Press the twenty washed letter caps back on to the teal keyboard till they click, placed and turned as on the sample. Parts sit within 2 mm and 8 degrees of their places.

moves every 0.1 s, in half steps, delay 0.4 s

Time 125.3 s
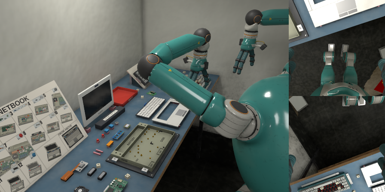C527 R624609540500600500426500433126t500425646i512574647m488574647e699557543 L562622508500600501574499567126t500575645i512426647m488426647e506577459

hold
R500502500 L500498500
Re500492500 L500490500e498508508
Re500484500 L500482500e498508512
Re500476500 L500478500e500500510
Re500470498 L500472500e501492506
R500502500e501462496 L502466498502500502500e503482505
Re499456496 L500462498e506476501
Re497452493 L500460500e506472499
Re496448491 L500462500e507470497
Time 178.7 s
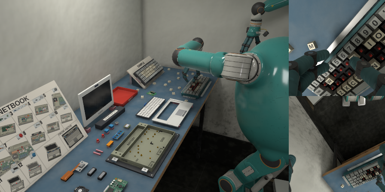C527 R654609600500600500418500442126t500425646i512574647m488574647e724529588 L572658617489599498597511523032t500530649i512481647m488481647e546599550

L490534498505458497500
L496526499505472497500
L500514500502486498500
L500506500
hold
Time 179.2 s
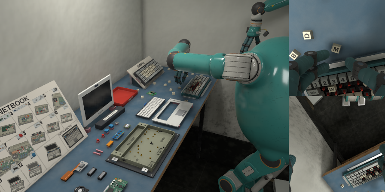C527 R654609599500600500418500442126t500425646i512574647m488574647e724528588 L559663615499600499563502577023t500521645i512481647m488481647e539604543

L500502500500500500500
L500504500t500496500i500504500m500505500
L500516498i500505500
L502528498t500496500i500505500m500505500
L502528498t500495500i500505500m500506500
L500518500i500505500m500506500
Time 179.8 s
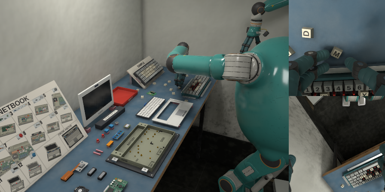C527 R654609600500600500418500442126t500425646i512574647m488574647e724528588 L559666615500600500555500583023t500521645i512481647m488481647e539605542

L500510500t500495500i500505500m500506500
Lt500500501i500503500m500506500
Lt500501500i500500499m500506500
Lt500498499i500503499m500501499
Lt500497499i500504499
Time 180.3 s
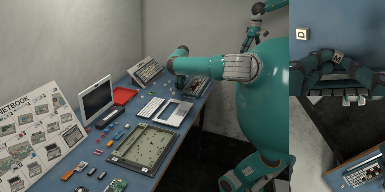C527 R654609599500600500418500442126t500425646i512574647m488574647e724528588 L559671615500600500555500583010t500515645i512487647m488488647e539608542

hold
L500504498m500501499
L500488498500498500500m500501500
L504468501500494500500
L520448504500486500500
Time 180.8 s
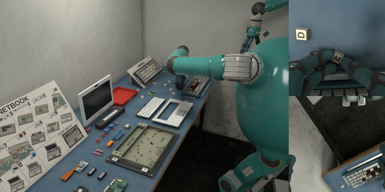C527 R654609599501600500418501442126t500425646i512574647m488574647e724528588 L559671615500600500555500583007t500514645i512487647m488492646e539608542

L538442506500478500500
L563456511500470500500
L585474513500464500500e538500532
L595488515500462500500
L593496515500464500500
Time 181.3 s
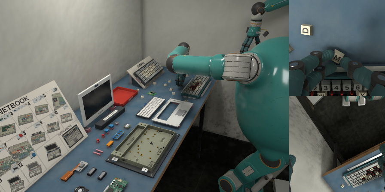C527 R654609599501600500418501442126t500425646i512574647m488574647e724528588 L562663615500600500549500587006t500513645i512488647m488493646e539603544

L585502513500466500500
L571510510500470500500
L547520508500478500500
L526524503500484500500
L510516500500492500500
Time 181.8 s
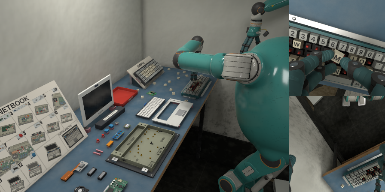C527 R654609600501600500418501442126t500425646i512574647m488574647e724528588 L583657618500600500521500598006t500513645i512488647m488493646e549603551

L502506500
hold
hold
L500508500500508500500t500498500i500503499
L500514500500516500500t500499500i500501500
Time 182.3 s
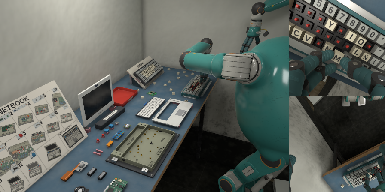C527 R654609600501600500418501442126t500425646i512574647m488574647e724528588 L595661620500600500502500600006t500513645i512488647m488493646e557606555

L500512500t500501500i500499500m500499500
L500504500500504500500t500502500i500498500m500497500
Lt500504500i500496500m500496500
L498500500498500502500t500505500i500495500m500495500
L493494496481500502500t500508500i500492500m500490501
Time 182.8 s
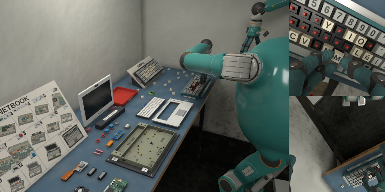C527 R654609600501600500418500442126t500425646i512574647m488574647e724528588 L595663620500600500509500600006t500514646i512487647m488493646e557606555

L491490494469500502500t500508499m500491500
L495492497477500501500t500504499i500497499m500494500
Lt500499500i500500499
hold
L500498500500500500500
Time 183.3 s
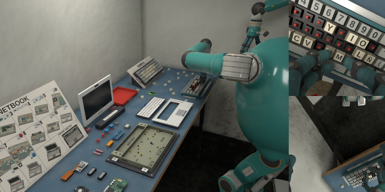C527 R654609599501600500418501442126t500425646i512574647m488574647e724528588 L593662619499599488509512599023t500522645i512480647m488483647e563604558

hold
hold
L500502488
L499504477
L497508483
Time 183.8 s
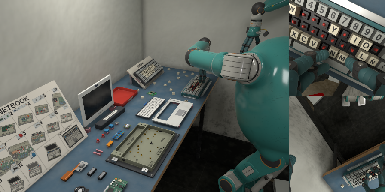C527 R654609599501600500418501442126t500425646i512574647m488574647e724528588 L593662618498599484509516598023t500521645i512480646m488481646e565603559

L499510496
L500522502
L500534502
L500534498
Lt500505503
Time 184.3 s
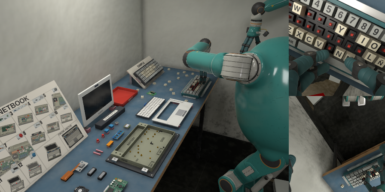C527 R654609599500600500418500442126t500425646i512574647m488574647e724528588 L593662616498599484509516598022t500520645i512480646m488481646e561604557

Lt500507504
Lt500508505
L498524489t500510505
L496508489t500511506
L490492490t500512506
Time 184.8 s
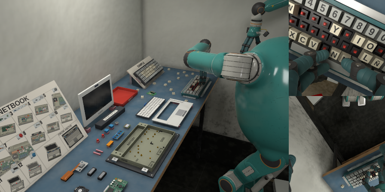C527 R654609599501600500418500442126t500425646i512574647m488574647e724528589 L593664617498599486509514599018t500515642i512480646m488481646e562605557

L465478491498502500500t500510505
L439468490502504498500
L421472486506504499500t500498499
L409486486506504499500t500494497
L403496484506506499500e439504457
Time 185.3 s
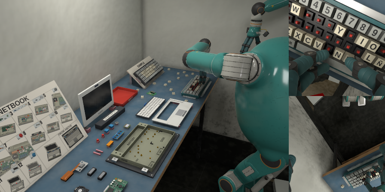C527 R654609600501600500418500442126t500425646i512574647m488574647e724529589 L590661616498599485510515598028t500526648i512480646m488481646e558604556

L403498486509506498500
L403504484509506498500
L405508485508506500500
L417522487506506499500
L435532491506504499500t500499500
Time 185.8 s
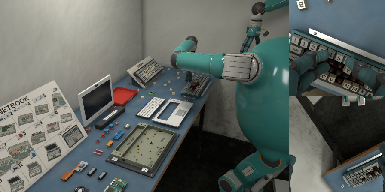C527 R654609600500600500418500442126t500425646i512574647m488574647e724529588 L565657612499600493515507599024t500522646i512480646m488481646e541603545

L462536494504504499500
L484534497504502499500
L498522500
hold
hold
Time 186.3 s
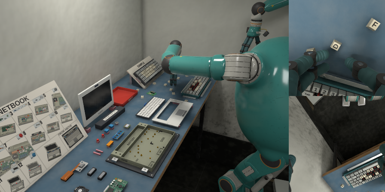C527 R654609600500600500418500442126t500425646i512574647m488574647e724528588 L546662610500600499519501598023t500521646i512480646m488481646e533604537

hold
L500516500500502500500t500494500i500504500m500504500
L500530498
L500528498t500494499i500504500m500504500
L500516500t500494500i500504500m500505500
L500508500t500495500i500504500
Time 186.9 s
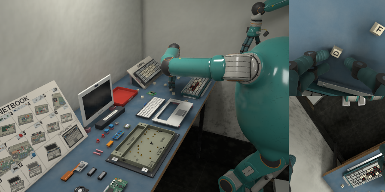C527 R654609600500600500418500442126t500425646i512574647m488574647e724528588 L545666610500600500520500598023t500520646i512480646m488481646e532607535

Lt500496500i500504500m500505500
Lt500499500i500499500m500505500
Li500499500m500505500
Lm500505500
Lm500505500
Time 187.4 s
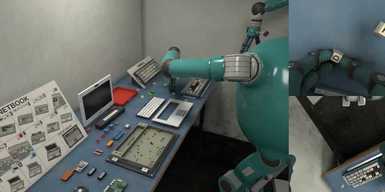C527 R654609599500600500418500442126t500425646i512574647m488574647e724528588 L545671610500600501521499598009t500512646i512486647m488488646e533609535

L498504498t500497498i500502499m500500499
L500492498498504500500
L502474498498510502500t500496499i500503499m500499499
L509454498500526500500
L522446494498546500500t500498500
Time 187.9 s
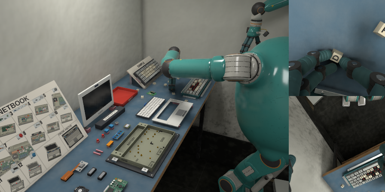C527 R654609600501600500418500442126t500425646i512574647m488574647e724528588 L545671610500600501521499598006t500512646i512485647m488494647e533609535

L543454490498560500500i500504499
L562468488500568500500
L571482484498572500500
L575490483498572500500
L577498483498572498500
